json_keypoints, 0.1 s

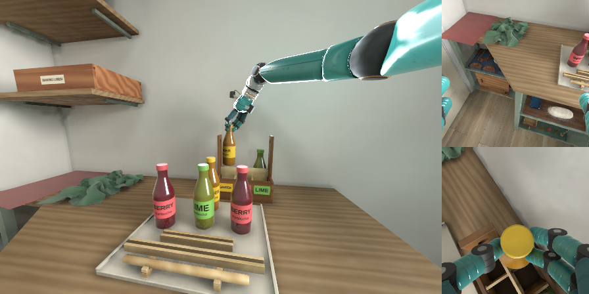R 660 -491 281, 58 9 -81, 21 -98 4, 19, tips 0 -18 145, 12 21 146, -12 16 145. L 416 295 374, 70 -45 -56, -55 -83 -3, 126, tips 0 75 145, 12 -74 147, -12 -74 147. Base. Head -39 9. Camera 181 -58 301, 77 -61 -16, -62 -78 0
{"right": {"points": [590.9, -502.4, 378.1, 656.3, -472.4, 280.1, 664.6, -510.4, 281.7], "thumb": [0.0, -17.6, 144.6], "index": [11.5, 20.6, 146.1], "middle": [-11.5, 16.2, 145.4]}, "left": {"points": [332.3, 348.5, 441.2, 375.9, 234.2, 372.2, 456.6, 355.9, 376.2], "thumb": [0.0, 75.1, 145.4], "index": [11.5, -74.1, 146.5], "middle": [-11.5, -74.1, 146.5]}, "base": [0.0, 0.0, 0.000], "head": [-0.672, 0.163]}

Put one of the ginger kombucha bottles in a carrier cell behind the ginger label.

{"right": {"points": [589.9, -501.7, 358.4, 657.0, -478.8, 260.9, 662.1, -502.5, 261.9], "thumb": [0.0, 1.5, 136.1], "index": [11.5, 1.2, 138.6], "middle": [-11.5, 4.0, 140.8]}, "left": {"points": [332.2, 348.8, 441.3, 375.9, 234.4, 372.3, 456.6, 356.1, 376.3]}, "base": [0.1, 0.2, 0.000], "head": [-0.670, 0.164]}
